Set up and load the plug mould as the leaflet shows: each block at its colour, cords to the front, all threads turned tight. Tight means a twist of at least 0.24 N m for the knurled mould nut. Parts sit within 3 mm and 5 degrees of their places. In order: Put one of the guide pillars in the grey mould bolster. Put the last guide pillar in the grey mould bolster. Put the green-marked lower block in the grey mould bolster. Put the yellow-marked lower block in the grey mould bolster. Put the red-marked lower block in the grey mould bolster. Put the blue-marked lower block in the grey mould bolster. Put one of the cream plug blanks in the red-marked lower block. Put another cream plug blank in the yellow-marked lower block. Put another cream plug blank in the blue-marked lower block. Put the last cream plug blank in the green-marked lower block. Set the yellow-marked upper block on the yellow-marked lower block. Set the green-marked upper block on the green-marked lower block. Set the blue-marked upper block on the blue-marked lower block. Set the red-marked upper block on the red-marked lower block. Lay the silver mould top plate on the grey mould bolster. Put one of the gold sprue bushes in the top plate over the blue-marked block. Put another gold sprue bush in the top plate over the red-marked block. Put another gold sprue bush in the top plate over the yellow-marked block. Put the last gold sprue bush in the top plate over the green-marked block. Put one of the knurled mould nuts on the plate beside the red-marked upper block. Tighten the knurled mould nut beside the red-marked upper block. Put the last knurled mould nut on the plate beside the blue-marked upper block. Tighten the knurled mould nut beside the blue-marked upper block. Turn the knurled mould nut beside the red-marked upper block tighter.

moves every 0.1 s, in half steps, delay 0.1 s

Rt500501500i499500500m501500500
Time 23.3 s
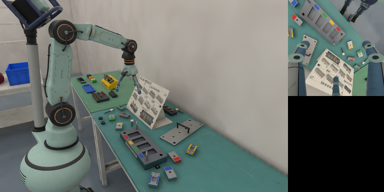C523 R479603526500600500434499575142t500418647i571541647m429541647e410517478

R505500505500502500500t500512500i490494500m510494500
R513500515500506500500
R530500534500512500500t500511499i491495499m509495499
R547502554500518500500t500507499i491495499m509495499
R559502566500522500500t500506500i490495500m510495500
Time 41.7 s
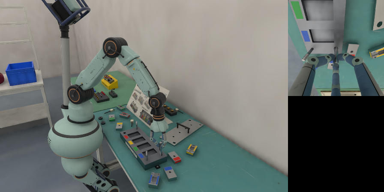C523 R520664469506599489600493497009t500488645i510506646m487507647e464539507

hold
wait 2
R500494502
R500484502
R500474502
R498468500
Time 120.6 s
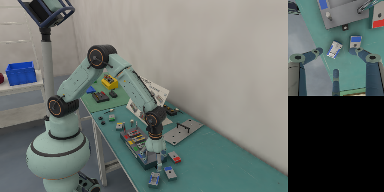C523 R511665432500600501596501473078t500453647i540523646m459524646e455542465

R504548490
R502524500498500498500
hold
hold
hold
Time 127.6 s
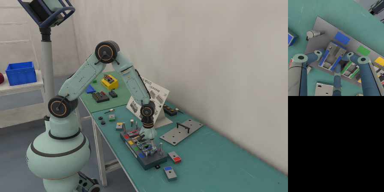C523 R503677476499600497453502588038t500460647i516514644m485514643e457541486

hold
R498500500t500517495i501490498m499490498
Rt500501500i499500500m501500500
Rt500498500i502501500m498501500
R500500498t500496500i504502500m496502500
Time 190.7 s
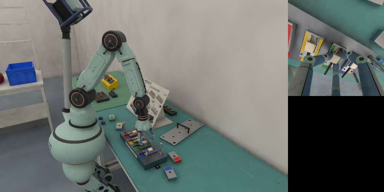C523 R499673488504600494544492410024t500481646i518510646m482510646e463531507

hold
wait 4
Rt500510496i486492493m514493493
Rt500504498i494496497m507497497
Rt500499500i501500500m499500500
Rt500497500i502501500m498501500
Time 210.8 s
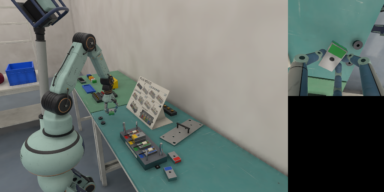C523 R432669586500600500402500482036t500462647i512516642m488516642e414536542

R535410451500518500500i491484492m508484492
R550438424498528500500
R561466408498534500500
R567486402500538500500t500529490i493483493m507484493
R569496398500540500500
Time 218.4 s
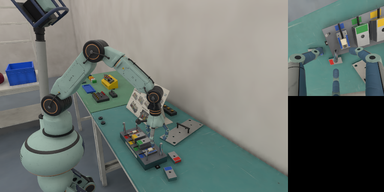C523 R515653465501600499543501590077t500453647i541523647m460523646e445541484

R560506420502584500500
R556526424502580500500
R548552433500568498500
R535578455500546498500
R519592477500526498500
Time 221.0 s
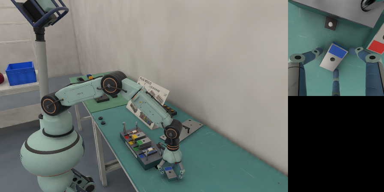C523 R532685441500600500597500525077t500453647i541523647m460523646e465574468

Rt500512500m510494500
Rt500512500i489494500m510494500
Rt500500499i500500499m510494500
Ri502500500m510493500
Rt500508498i494494498m505495498
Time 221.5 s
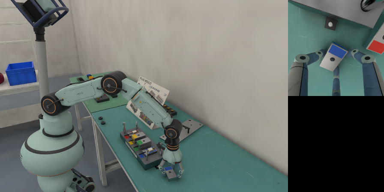C523 R532685441500600500597500525056t500462648i530519647m470519647e465574468

Rt500520495i481488494m512490494
Rt500528491i472483488m520485488
Rt500529489i476483487m521483487
Ri486482491m516482490
Rt500527491i495482495m508482493
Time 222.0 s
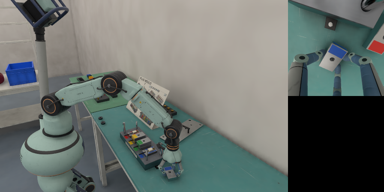C523 R532686441500600500597500525038t500463647i514517642m485516643e465574468

Rt500527490i497481495m506481494
Ri498481495m505480494
hold
R500496500i498480495m503480494
R500482500i499480495
R500460500i500480496m502479495
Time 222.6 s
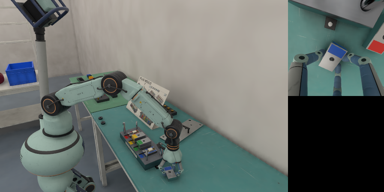C523 R532685441500600500597500525038t500462647i515516643m485516643e465574468

R500424500i487486491m513486491
R498392500500498500500
R494374504500492500500
R488376512500482502500i490485492m510486493
R475400529500458502500i492484493m507485493
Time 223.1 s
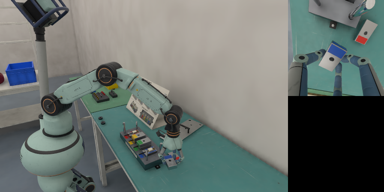C523 R532664442501600500596499527035t500462647i511516641m488516642e459561470

R463426545500434502500
R456458555500420502500
R452484559500414502500i494484494m507484494
R452496557500412502500
R452496559500410502500
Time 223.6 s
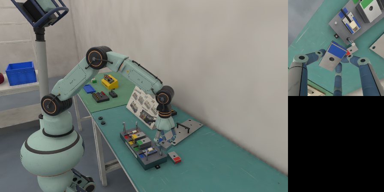C523 R520647455501600500556500583035t500462647i511516641m488516642e446542480

R452496557500412502500i494483493m506483493
R452500557500412500500
R454516557500414500500
R456534553500420502500
R467562541500438502500i495482494m505483494
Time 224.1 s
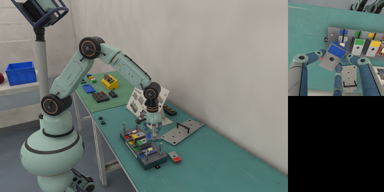C523 R509649469501600500484500599035t500462647i511516641m488515642e439535487

R479582527500460500500
R490572512500480500500
R498546504
R498520500
hold
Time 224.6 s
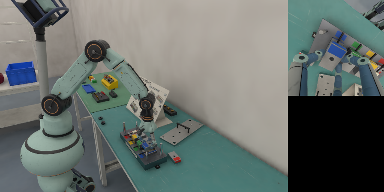C523 R504667476500600500452500588035t500462647i511515642m488515642e445540488

Ri496482494m504482494
R500496500
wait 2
R500498500
R500500500496500496500i497481494m503482494
R500504500494500494500
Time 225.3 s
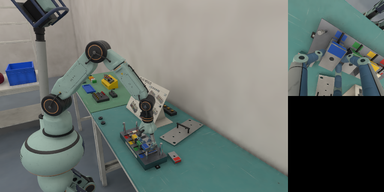C523 R503668476500600500452500588035t500462647i511515642m488515642e445541488

R500506500496500496500
R500506500498500498500
R500506500i498481495m502482495
R500506500
R500506500
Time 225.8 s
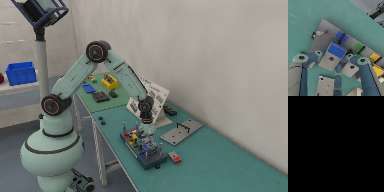C523 R504670476503600497452504588035t500461647i512515642m488515642e446541489

R500506500
R500506500i490486492m509487492
R500504500
R500502500
hold
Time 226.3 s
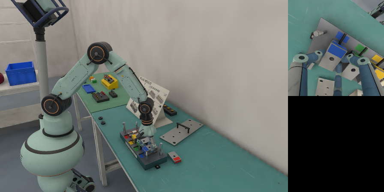C523 R504672476503600497453504588035t500462647i511516642m489516641e447542489

Ri492485493m507485494
hold
R500498500
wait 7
Rt500526491i491486493m507487494
R500500500t500513497i496494498m504494498
Rt500499500i501500500m499500500
Rt500497500i502501500m498501500
Rt500496500i504502500m496502500
Rt500490500i519507503m481507503
Rt500490499i525510504m475510504
Rt500496500i523505504m479504504
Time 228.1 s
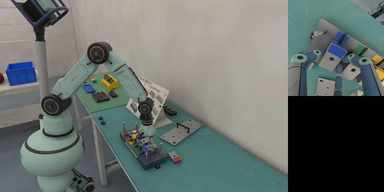C523 R504672476503600497453504588046t500457647i516519642m484519642e447542489

Rt500504500i517505503m488503503
Ri510500501m492500502
Ri502498501m496499501
Ri498497500m499498500
hold
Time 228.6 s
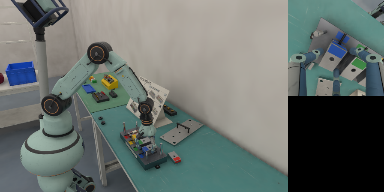C523 R504672476503600497453504588075t500456647i541524647m461523647e447542489

hold
R500490500
R500476500t500502500i499499500m501499500
R500454500t500505500i496498500m504497500
R500430500t500505500
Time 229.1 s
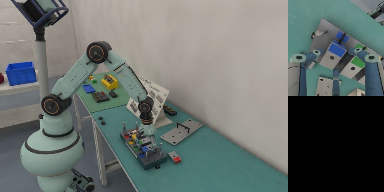C523 R504670476503600497453504588072t500456647i538522647m462522647e446541489

R512426500500514500500t500504500i495498500m504498500
R532442499502534498500t500504499i495497499m505498499
R556464498506556498500t500509497i489493497m511494497
R574482498508574496500t500501500i499499500m501500500
R582494496508582496500t500498501i502501501
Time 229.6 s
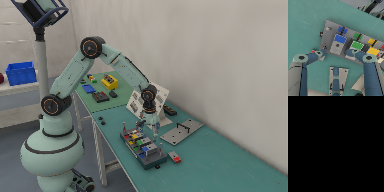C523 R510654475504600498476503597056t500464646i531518646m469518646e441537489

R582498496508582496500
R582500496510584496500
R582502498510584496500
R582512498510584498500
R580530498512582498500
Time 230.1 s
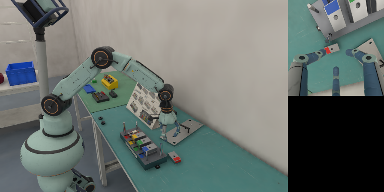C523 R533653475507600502552495585059t500462647i533519647m468519647e453549487

R564556496510564498500
R542578497506542498500
R522578499502524498500
R508558500
R500532500500502498500
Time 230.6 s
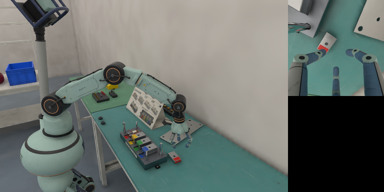C523 R548668474508600505588491547059t500462647i533519647m468519647e465568484

hold
hold
R500500500
hold
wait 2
R500506500
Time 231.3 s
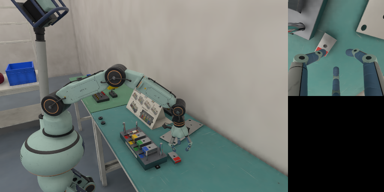C523 R548672474509599504588490547059t500462647i533519647m468519647e466570484

R500514502
R498522504502498500500
R498528502
R498526500
R500518500
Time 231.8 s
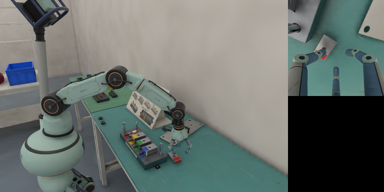C523 R547678475509599505587489547059t500462647i533519647m468519647e467572484

R500508500
hold
hold
R500500500
R500504502
R500508502
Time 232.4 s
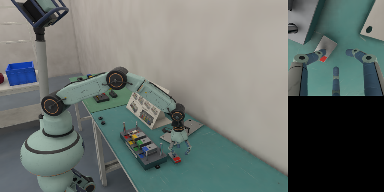C523 R547679475509599505587489547059t500462647i533519647m468519647e467573484

R500510500
R500510500
R500512500
R502500500t500499500
R502500500
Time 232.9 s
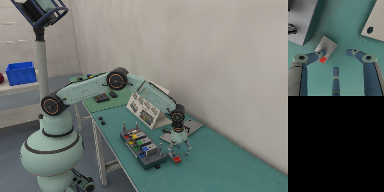C523 R547680475509600505588490547059t500463646i533519647m468519647e468574484

hold
hold
hold
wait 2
R502504500
R504506502500500498500
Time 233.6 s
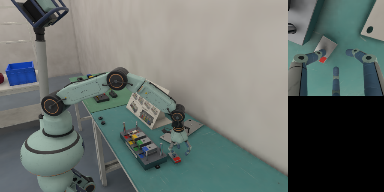C523 R548680475509599505587490547059t500462646i533519647m468519647e468574484

R508508504t500499501
R512510508t500500501
R516508510
R520504511
R520508511t500503500
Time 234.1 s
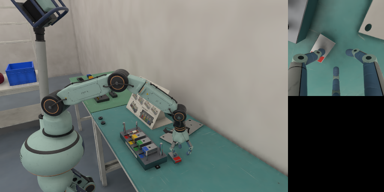C523 R551681476509599505587490547061t500459647i533519647m468519647e469577484

R518508511t500504500
R514508508
R510508506t500504500
hold
R504508504t500504499
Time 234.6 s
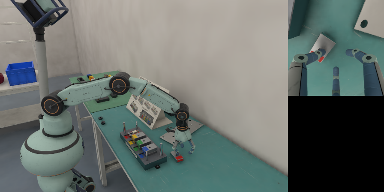C523 R553681478509599505588490547060t500461647i533519647m468519647e470581485

hold
hold
Rt500503500
R502500500500500500500
R502496502
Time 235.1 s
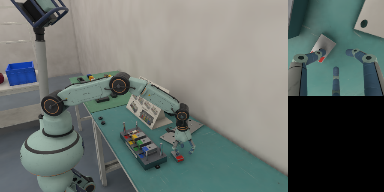C523 R553681478509600505587490547059t500462646i533519647m468519647e470581485

R502490504
R502474502502500498500
R500454500t500500499
R500454500t500498500
R500468500
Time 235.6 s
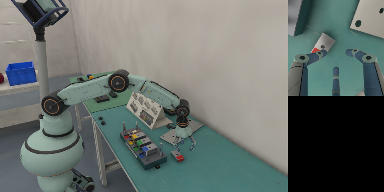C523 R554674478510599505587489547058t500464646i533519647m468519647e469577485

R500484500
hold
hold
R494496498498502502500t500497500i502501500m498501500
R486494492498506504500t500490500i508505500m492504500
R476504487496512510500t500491500
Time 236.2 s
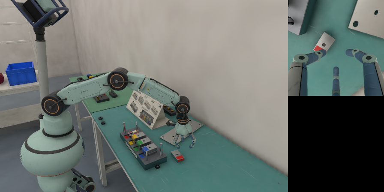C523 R553670478509600505588490547060t500462646i533519647m467519647e468574485

R467518481492516514500
R474524485494512510500
R484522492496508506500
R492514498
hold
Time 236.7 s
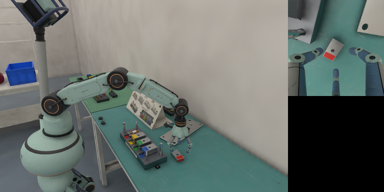C523 R547674474501600500593499537077t500453646i540523647m460523647e468574485

hold
hold
hold
R502508498
R502520498
R500536500
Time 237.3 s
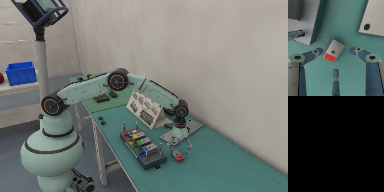C523 R546677474500600500593500537077t500453646i540523647m460523647e469576485

R500544502
R500540500
R502526500
R500512500
hold
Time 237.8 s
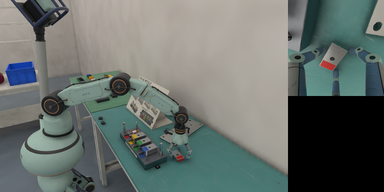C523 R547685474500600500593500537077t500453646i540523647m460523647e470581485

R500500500
Rt500506500i495497500m505497500
Rt500512500i490494500m510494500
Rt500512500i490494500m510494500
Rt500512500i489494500m510494500
Rt500499500i489494500m501500500
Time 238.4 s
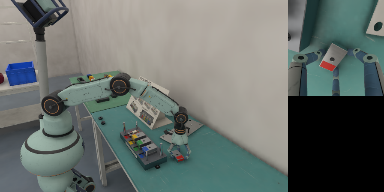C523 R547686474500600500593500537060t500462647i533519647m467519647e470581485

Rt500502500i492495500m501499500
Rt500511496i492493496m510492496
Rt500521493i482487490m522486491
Rt500527490i475483485m528483486
Ri479483488m521484489
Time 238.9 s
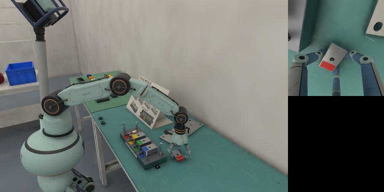C523 R547686474500600500593500537048t500463647i523517646m475517645e470581485

Rt500529489i487482491m512483492
Rt500527491i495482495m504483496
Rt500528490i496481495m504482496
R500496500
R500482500i496480494m503481495
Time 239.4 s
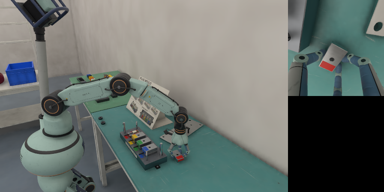C523 R547686474500600500593500537037t500463647i513516642m486516642e470582485

R500462500502500500500
R498432500t500528490i488485491m512485491
R492408502500504500500
R470410517500518502500
R447430534500536502500i491484492
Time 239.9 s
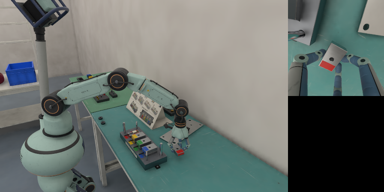C523 R545670475501600500594499534035t500462647i510516642m489516642e465568486

R422456552500552500500i493484493m508485493
R402478563500562500500
R392490567500568502500
R394494567500570502500
R394496567502570502500i494483493m507484494
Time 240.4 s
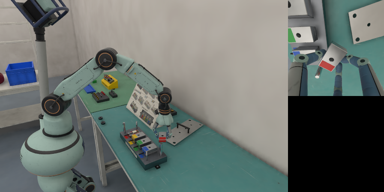C523 R524662488501600500599499487034t500462647i510516641m490516641e453548494

R394496567502568502500
R392496569502570502500
R396496567500568502500
R406502559500562504500
R421510550502552502500i494482493m506484493
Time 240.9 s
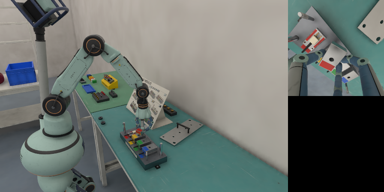C523 R495662507501600500570499429034t500462647i510516641m490515642e437534503

R451518531502534502500
R474522515502518502500
R492516506i495481493m505483494
hold
hold
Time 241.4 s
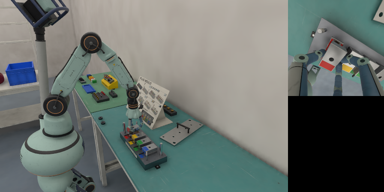C523 R483667515500600500547500412034t500462647i510516641m490515642e434532506

hold
hold
R502498500500500504500
R502502504502498508500m504483494
R504506506502496512500
R504508504502496510500
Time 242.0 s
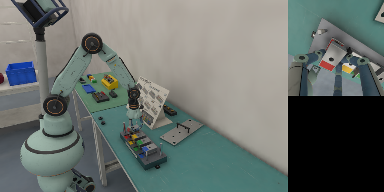C523 R483667515497600501548502412034t500462647i510516641m490515642e435533506

R502508502
R500506500t500529489i496481493m503483494
R498504500
R500506500
R500506500
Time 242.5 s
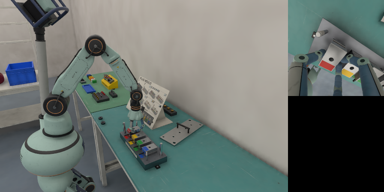C523 R483670516493600502549505413034t500462647i510516641m490515642e438536507

R500506500
R500506500i497480494m502483495
R500504500
hold
hold
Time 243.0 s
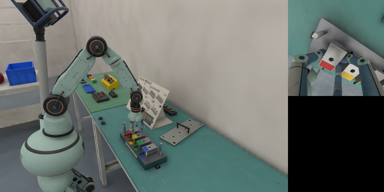C523 R483672516493600502549505413034t500462647i510515641m489515642e440537507

R500502500t500515496i497491497m503494498
Rt500501500i499500500m501500500
Rt500498500i502501500m498501500
Rt500496500i504502500m496502500
Rt500490500i518507503m482507503
Rt500489499i527508504m475510504
Rt500495500i530509504m478505504
Rt500503500i521504502m483505502
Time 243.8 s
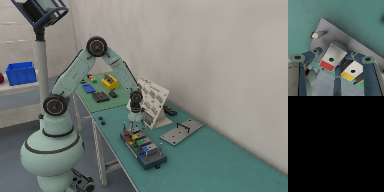C523 R483672516493600502549505413065t500450647i529522645m472522645e440537507

Rt500506500i506499501m487502501
Rt500505500i498497501m491502501
hold
Ri497499500m502499500
Rm505498500
